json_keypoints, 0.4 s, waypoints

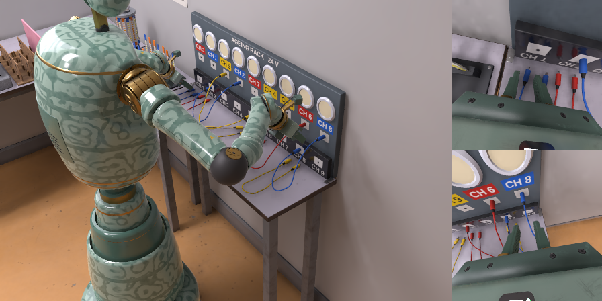R 483 -379 204, 64 -1 -76, -2 -100 0, 28. L 533 383 34, 65 -3 -76, -4 -100 0, 29. Base. Camera -422 -1339 1149, 44 67 -60, 81 -58 -5
{"right": {"points": [405.3, -377.7, 295.8, 483.0, -354.7, 204.0, 482.3, -403.2, 204.0]}, "left": {"points": [455.6, 386.6, 125.7, 532.2, 358.8, 34.2, 534.0, 408.2, 34.1]}, "base": [0.0, 0.0, 0.000]}

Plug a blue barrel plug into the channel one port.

{"right": {"points": [405.6, -377.8, 295.7, 483.3, -354.7, 203.9, 482.6, -403.2, 203.9]}, "left": {"points": [462.6, 385.9, 106.9, 539.3, 358.1, 15.5, 541.1, 407.6, 15.4]}, "base": [0.1, 0.0, 0.001]}
